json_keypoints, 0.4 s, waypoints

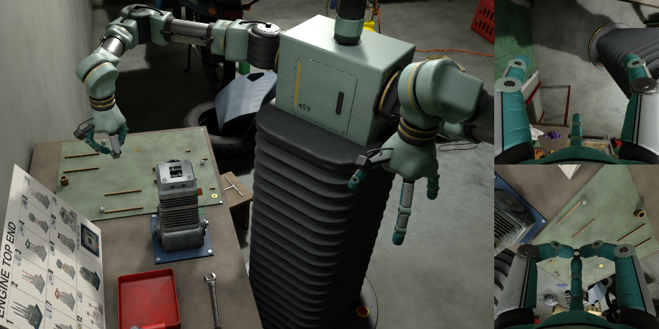R 433 -417 185, 0 0 -100, -34 -94 1, 11, tips 0 -13 133, 12 6 133, -12 7 132. L 339 300 387, 0 0 -100, 0 -100 0, 142, tips 0 82 147, 71 -41 147, -71 -41 147. Base. Camera 993 471 971, -61 -47 -63, -63 77 3
{"right": {"points": [432.8, -416.6, 305.2, 437.7, -402.8, 185.1, 427.5, -431.6, 185.2], "thumb": [0.0, -12.9, 132.6], "index": [11.7, 6.3, 132.9], "middle": [-12.0, 6.8, 132.3]}, "left": {"points": [339.0, 300.5, 506.5, 339.0, 219.3, 386.6, 338.6, 381.4, 386.5], "thumb": [0.0, 82.0, 146.6], "index": [71.1, -41.0, 146.5], "middle": [-71.1, -41.0, 146.5]}, "base": [0.0, 0.0, 0.000]}

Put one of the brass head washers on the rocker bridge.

{"right": {"points": [445.8, -269.6, 363.7, 445.3, -259.3, 243.7, 445.0, -279.3, 243.7], "thumb": [0.0, -7.4, 128.7], "index": [3.6, 1.6, 126.9], "middle": [-4.8, 2.0, 126.6]}, "left": {"points": [338.8, 301.1, 506.5, 338.8, 219.9, 386.5, 338.5, 382.0, 386.4]}}
